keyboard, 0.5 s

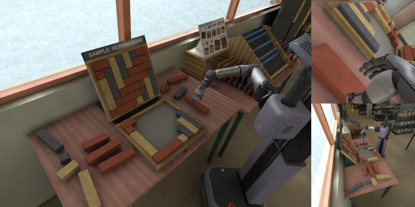R 355 857 1019, 0 100 0, -77 0 -64, 48, tips 13 10 105, 18 70 105, 4 71 105, -11 73 102. Base. Camera 1720, 4 66 75, 100 -6 0

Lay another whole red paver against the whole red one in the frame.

> a1 f26 s1 z6 thumb -1 -2 0 index 0 1 0
